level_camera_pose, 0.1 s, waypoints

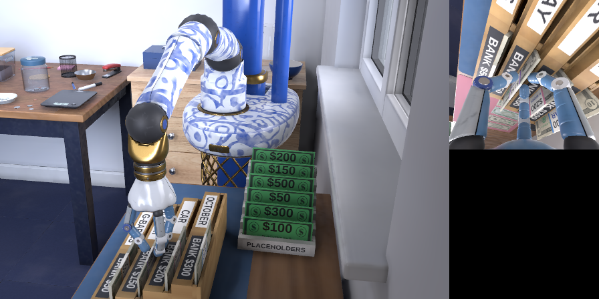R -129 559 819, 3 100 -7, 99 -4 -13, 18, tips 0 -20 146, 13 8 146, -13 8 146. Base. Camera 650, 0 39 92, 100 -1 0
R468640455503600493599496487018t500500500i500500500m500500500 B500500500

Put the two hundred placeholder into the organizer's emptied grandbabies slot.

R472631459503600493600497497025t500499501i504502501m496502501 B501501500
